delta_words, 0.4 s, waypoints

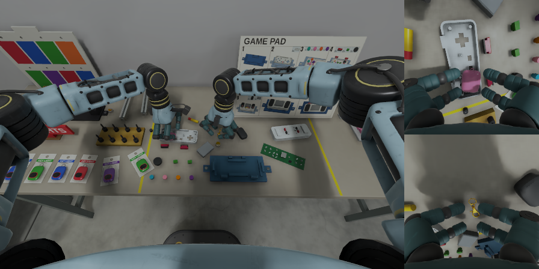R 57 544 361, -8 99 -15, 89 0 -45, 18, tips 19 -17 109, 19 17 109, -19 16 109, -19 -16 109. L -109 522 347, 13 97 -22, -22 -19 -96, 32, tips 19 24 109, 19 -24 109, -19 -24 109, -19 24 109. Base. Head 0 56. Camera 1322, 0 83 56, 100 0 0

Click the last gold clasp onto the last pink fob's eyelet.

R right 0 open 1t500500500i500500500m500500500r500499500 L down 8 close 3t500499500i500501500m500501500r500499500 B500500500 E500500
